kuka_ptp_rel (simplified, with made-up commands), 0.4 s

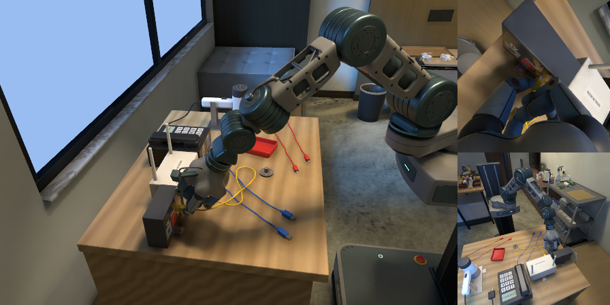R joints -37 10 46 89 16 19 110, 721 272 53, 49 -3 -87, -3 -100 2, 9, tips 0 -9 159, -16 0 127, 0 19 159, 23 0 96. Torso joints 565. Camera 493 911 638, 16 -83 -54, -99 -17 -3

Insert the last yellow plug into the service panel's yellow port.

PTP_REL {A1 -0.05, A2 0.03, A3 -0.19, A4 0.24, A5 0.02, A6 -0.09, A7 0.03}
GRIP(34.7)
SET_thumb({thumb_x 0.0, thumb_y -18.4, thumb_z 2.4})
SET_middle({middle_x 0.0, middle_y 13.8, middle_z 4.1})
